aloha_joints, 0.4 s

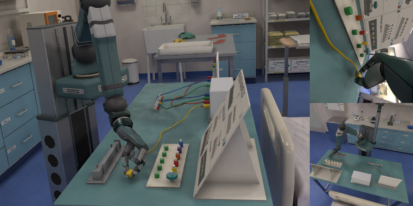R joints 38 48 120 -42 -56, 485 -361 28, 4 -67 -74, 100 6 0, 2, tips 15 36 124, 16 61 125, 7 45 63. Torso joints 699. Base. Camera 1103 -1205 554, -50 82 -29, 87 50 -8
[0.669, 0.835, 2.098, -0.730, -0.981, 0.02, 0.015, 0.036, 0.124, 0.016, 0.061, 0.125, 0.007, 0.045, 0.063, 0.699, 0.000, 0.000, 0.000]

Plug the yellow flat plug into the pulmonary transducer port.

[0.579, 0.579, 2.221, -0.549, -0.977, 0.00, 0.016, 0.049, 0.119, 0.018, 0.045, 0.120, 0.007, 0.045, 0.062, 0.699, 0.000, 0.000, 0.000]
